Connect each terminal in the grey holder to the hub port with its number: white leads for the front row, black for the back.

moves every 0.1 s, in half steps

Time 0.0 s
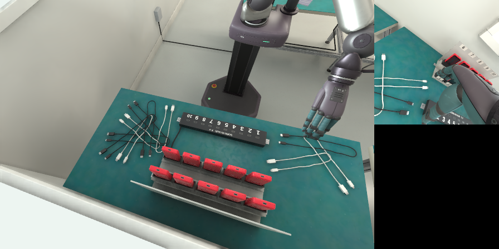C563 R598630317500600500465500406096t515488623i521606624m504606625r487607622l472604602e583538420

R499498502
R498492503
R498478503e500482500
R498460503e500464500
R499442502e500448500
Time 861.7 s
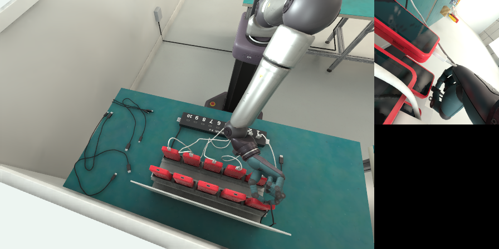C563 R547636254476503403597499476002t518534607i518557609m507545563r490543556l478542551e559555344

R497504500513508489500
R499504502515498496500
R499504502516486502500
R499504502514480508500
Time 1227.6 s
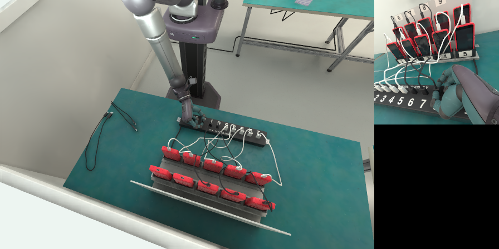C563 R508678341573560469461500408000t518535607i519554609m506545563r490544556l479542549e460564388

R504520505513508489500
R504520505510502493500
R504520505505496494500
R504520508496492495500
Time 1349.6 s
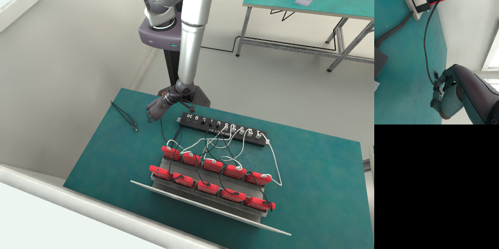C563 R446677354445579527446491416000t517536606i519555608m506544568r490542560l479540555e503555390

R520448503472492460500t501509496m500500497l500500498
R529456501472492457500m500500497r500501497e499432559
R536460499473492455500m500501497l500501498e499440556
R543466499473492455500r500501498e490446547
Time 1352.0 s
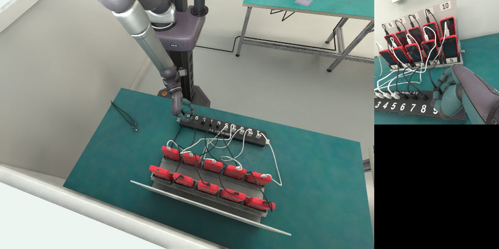C563 R497670345572561467456502410000t517536606i519555608m506545563r490543556l478542551e448555378

Rt503513493i503487492m500500499r499501499
R512508501498500496500t502509495i501491494
hold
hold
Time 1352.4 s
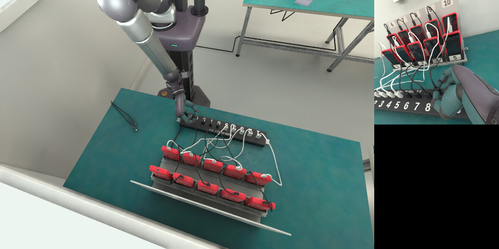C563 R500672344573559466457502410000t517536606i519555608m506545562r489543555l478542551e449560375

hold
R497510500497498500500
R497520500497496500500
R497520500497496500500
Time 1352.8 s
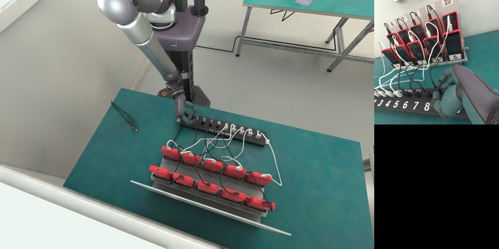C563 R500674344573559467458502409000t517536606i519555608m506545562r489543555l478542550e449562374

hold
hold
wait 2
R500500503
R500502503497498500500
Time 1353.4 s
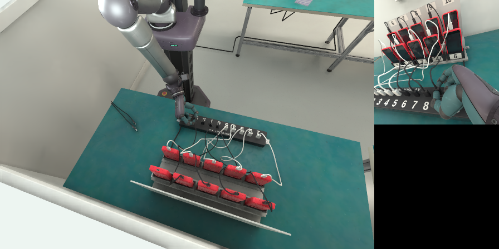C563 R500675344574559467458501409000t517536606i519555608m506545562r489543555l478542550e448564374

R500504503
R500504503
R500504503500500500500
R499504502
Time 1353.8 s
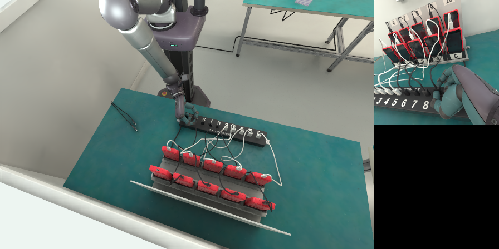C563 R500675344574559467459500409000t517536606i519555608m506545562r489543555l478542550e448565373

R499506502
R499506502
hold
hold
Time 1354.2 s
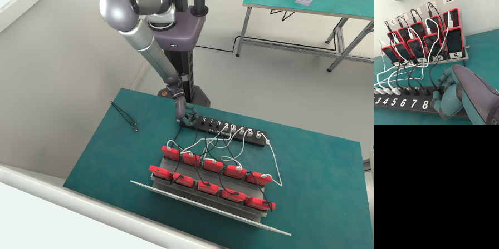C563 R500676344574559467459500409000t517536606i519555608m506545562r489543555l478542550e449566373

Rt502511494i502489493m500500501
Rt502513493i503488492
Rt502515492i502486491
Rt502516490i502485489
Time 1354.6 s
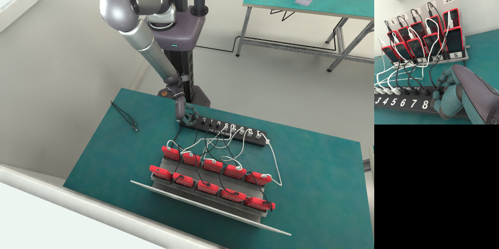C563 R500676344574559467459500409000t517536606i519555608m506545563r489543555l478542550e449566373

Rt503518489i504483488
Rt503519489i504482487
hold
hold
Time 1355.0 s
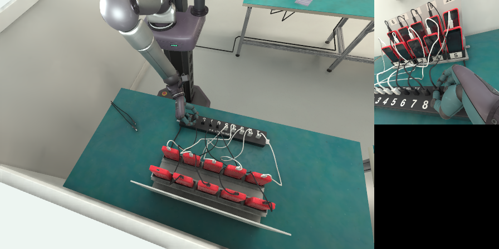C563 R500676344574559467459500409000t517536606i519555608m506545563r489543555l478542550e449566373

R498502503
R498504503
R498506503500494503500
R500508503502490507500e512492501
R500508503500488507500
R499508504496490505500
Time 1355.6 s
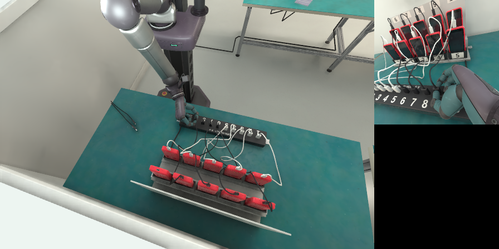C563 R500677344573561470463499407000t518536606i519555608m506545563r489543555l478542550e450564373

R498510506494494498500
R496510505494500495500
R495510506496508492500
R495512506500514490500
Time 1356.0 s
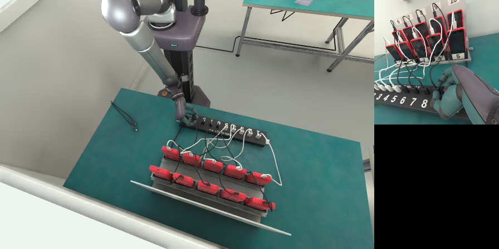C563 R500677344574559468463496407000t518536606i519555608m506545563r489543555l478542550e449566372

R496512505503516490500
R496512505506518489500
R498512506509516492500
R499512504510514493500
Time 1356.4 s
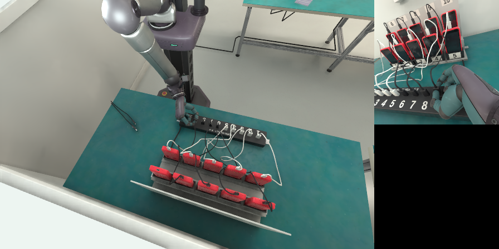C563 R499677344573558464456499410000t518536606i519554609m506545563r490543555l478542550e449567372

R499512504511508496500
R499512504508502499500
R501512506503496500500
R501512506497490500500
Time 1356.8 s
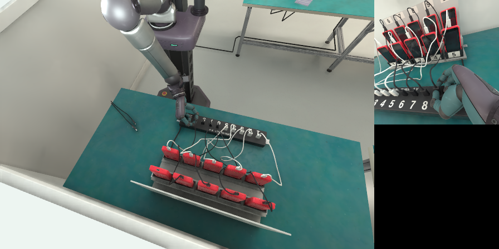C563 R500677344572560466456502410000t518536606i519555609m506545563r490543555l478542550e450565373

hold
hold
R499510504498498496500
hold
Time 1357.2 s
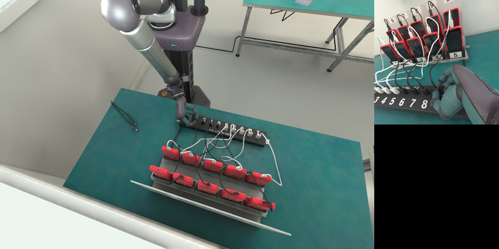C563 R500677344572560467459500409000t518536606i519555609m506545563r490543555l478542550e450566372

hold
hold
R500512503501494498500
R500512503503488500500
R500514503500486500500
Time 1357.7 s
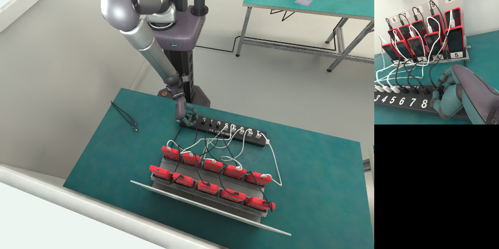C563 R500677344573561469461499408000t518536606i519555609m506545563r490543555l478542549e449565373

R499514504497488498500
R498514506495494494500
R496516505493500490500
R496516505495506486500
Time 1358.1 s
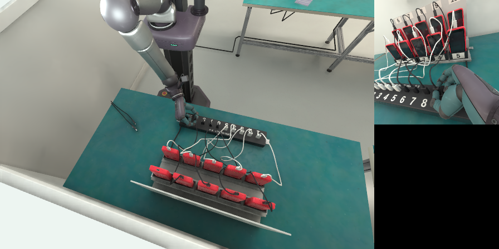C563 R500677344574560469464497407000t518536606i519555609m506545563r490543555l479542549e449566372

R496518505498512486500
R496518505503518485500
R496518505506520485500
R499518504509518487500
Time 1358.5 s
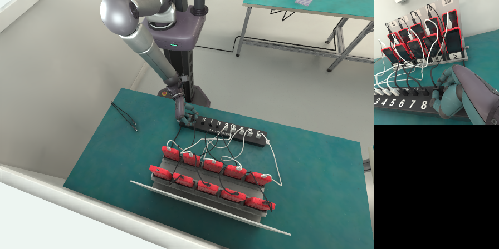C563 R499677344574557464457498410000t519536606i519554609m506545563r490544556l479542549e448568372

R499518504511514488500
R499518504512508491500
R502518504509504494500
R502518504502496497500
